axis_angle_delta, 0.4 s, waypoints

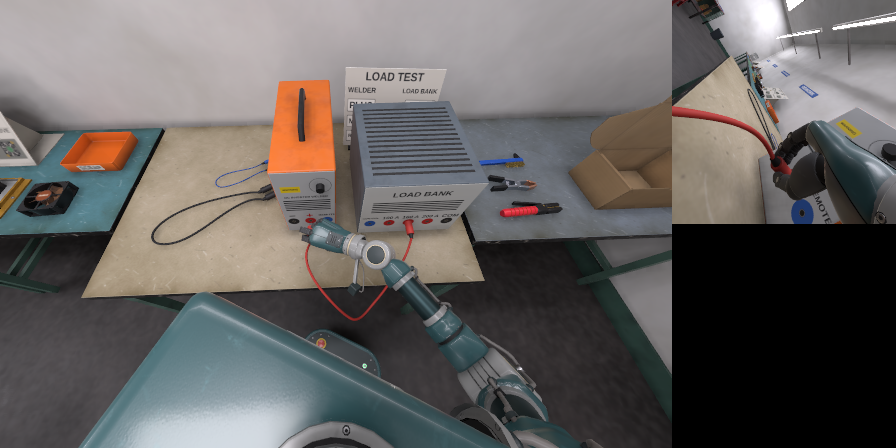R 364 219 67, 30 63 -72, -29 78 56, 15, tips 13 31 124, 24 61 126, 6 62 125, -10 43 56, -22 42 51. Base. Head 24 60. Camera 113 26 671, 46 21 -87, 41 -91 0

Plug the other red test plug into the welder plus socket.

position: 0.3 0.1 0.0; rotation: -0.35 -0.26 -0.90 0.4; gripper: 0.0; thumb: 0.4 2.1 -0.7; index: -0.2 -1.0 -0.3; middle: 0.0 -0.9 -0.4; ring: 0.0 -0.1 0.0; little: 0.0 0.0 0.0
base: 0.0 0.0 0.0
